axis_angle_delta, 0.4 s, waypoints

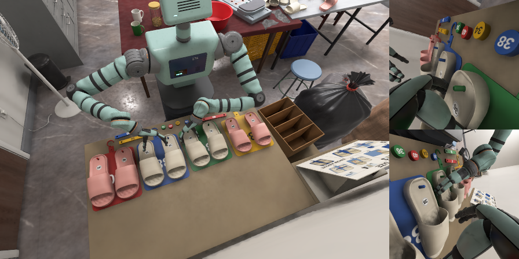R 400 -260 925, 54 1 -84, -1 100 0, 81, tips 12 -13 102, 18 92 103, 4 92 104. L 359 -76 817, 46 3 -89, -7 100 0, 75, tips 11 7 104, 18 -80 105, 3 -81 105. Base. Camera 805 -197 1715, -48 16 -86, 31 95 0

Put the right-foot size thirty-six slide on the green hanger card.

right position: 0.0 0.0 0.1; rotation: -0.80 0.47 -0.37 0.3; gripper: 8.0; thumb: 0.0 0.0 0.0; index: 0.0 -0.1 0.0; middle: 0.0 0.0 0.0
left position: 0.1 0.1 0.7; rotation: 0.50 0.11 -0.86 0.6; gripper: 5.9; thumb: 0.3 -4.8 -0.2; index: 0.0 3.4 -0.4; middle: 0.1 2.1 -0.3
base: 0.0 0.1 0.0
